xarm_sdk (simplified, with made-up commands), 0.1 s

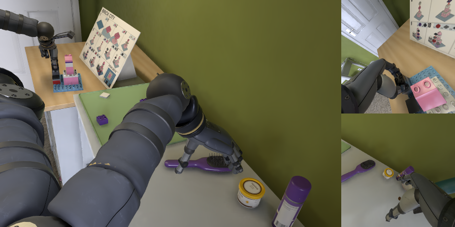R 370 -449 1051, 0 0 -100, 88 -48 0, 96, tips 15 -12 123, 21 106 124, 4 106 125, -13 107 122, -28 104 102. L 503 551 870, 1 -1 -100, -41 -91 1, 25, tips 16 -26 124, 23 -66 125, 7 -66 125, -10 -43 56, -22 -42 51. Base. Camera -37 -701 1492, 62 56 -56, 71 -70 9
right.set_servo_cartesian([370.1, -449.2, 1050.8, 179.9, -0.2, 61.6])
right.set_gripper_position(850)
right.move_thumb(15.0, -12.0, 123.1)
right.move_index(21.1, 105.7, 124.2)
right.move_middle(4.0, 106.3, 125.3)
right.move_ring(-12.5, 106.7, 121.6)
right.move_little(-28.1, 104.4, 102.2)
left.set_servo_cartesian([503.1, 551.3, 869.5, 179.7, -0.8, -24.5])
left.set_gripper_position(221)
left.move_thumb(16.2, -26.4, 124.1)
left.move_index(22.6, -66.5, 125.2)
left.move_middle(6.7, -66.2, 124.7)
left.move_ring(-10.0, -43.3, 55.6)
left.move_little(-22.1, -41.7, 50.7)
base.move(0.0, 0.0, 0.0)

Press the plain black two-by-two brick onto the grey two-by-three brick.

right.set_servo_cartesian([370.1, -449.7, 1050.5, 179.9, -0.3, 61.6])
left.set_servo_cartesian([502.0, 550.2, 869.5, 179.7, -0.8, -24.7])
left.set_gripper_position(90)
left.move_thumb(20.1, -66.8, 105.2)
left.move_index(20.5, -44.6, 117.1)
left.move_middle(5.5, -47.1, 115.8)
left.move_ring(-10.4, -42.7, 55.9)
left.move_little(-21.8, -41.7, 50.6)
